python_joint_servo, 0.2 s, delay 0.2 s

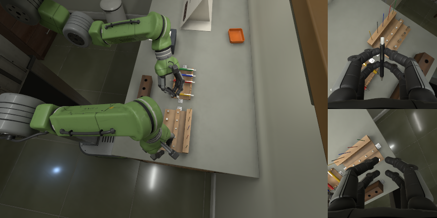R joints 0 -23 95 32 135 119 -93, 519 -218 163, 11 -8 -99, -62 -79 -1, 12, tips 18 -15 146, 18 14 147, -18 14 147, -18 -14 147. L joints -7 -11 56 60 62 -103 72, 556 13 137, 25 -53 -81, -88 -48 4, 5, tips 18 10 146, 18 -11 146, -18 -11 146, -18 10 146. Torso joints 767. Base. Camera 561 -295 716, -7 37 -93, 100 6 -5
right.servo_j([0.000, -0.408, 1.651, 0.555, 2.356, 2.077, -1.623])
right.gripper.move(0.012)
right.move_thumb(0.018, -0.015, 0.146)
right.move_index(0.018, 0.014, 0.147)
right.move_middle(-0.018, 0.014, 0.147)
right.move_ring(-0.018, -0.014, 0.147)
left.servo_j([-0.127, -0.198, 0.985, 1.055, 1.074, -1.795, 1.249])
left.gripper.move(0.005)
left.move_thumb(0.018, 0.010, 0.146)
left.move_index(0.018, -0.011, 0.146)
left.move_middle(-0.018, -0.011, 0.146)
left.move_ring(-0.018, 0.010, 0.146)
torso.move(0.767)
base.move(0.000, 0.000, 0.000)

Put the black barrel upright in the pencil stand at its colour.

right.gripper.move(0.013)
right.move_thumb(0.018, -0.014, 0.146)
left.servo_j([-0.030, -0.212, 0.882, 1.025, 1.527, -1.776, 0.865])
left.gripper.move(0.000)
left.move_thumb(0.018, -0.001, 0.141)
left.move_index(0.018, 0.005, 0.139)
left.move_middle(-0.018, 0.003, 0.139)
left.move_ring(-0.018, -0.005, 0.139)
